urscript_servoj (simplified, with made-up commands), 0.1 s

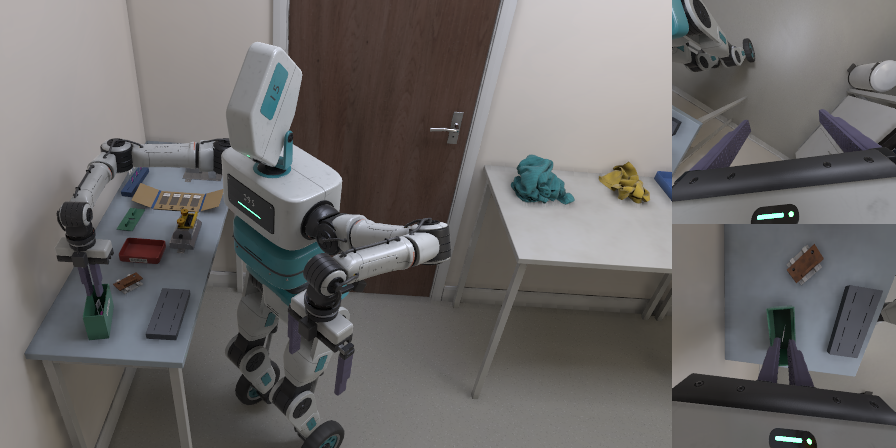R joints 94 36 -91 84 93 -91 3, 526 -200 130, 0 0 -100, -71 70 0, 14. L joints 6 118 7 95 119 -100 8, 347 490 313, 0 0 -100, 0 100 0, 128. Torso joints 380. Base. Camera 904 1020 1262, -59 -54 -60, -72 69 7
right: servoj([1.6352, 0.6369, -1.5903, 1.4722, 1.6217, -1.5943, 0.0454])
right: rq_move(226)
left: servoj([0.1072, 2.0533, 0.1202, 1.6620, 2.0816, -1.7415, 0.1441])
left: rq_move(0)
set_torso([0.380])
set_base([0.000, 0.000, 0.0000])

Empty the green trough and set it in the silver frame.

right: servoj([1.6348, 0.6475, -1.5890, 1.4821, 1.6213, -1.5956, 0.0520])
left: servoj([0.0885, 2.0601, 0.1315, 1.6571, 2.0874, -1.7339, 0.1457])
set_base([0.000, 0.000, 0.0002])
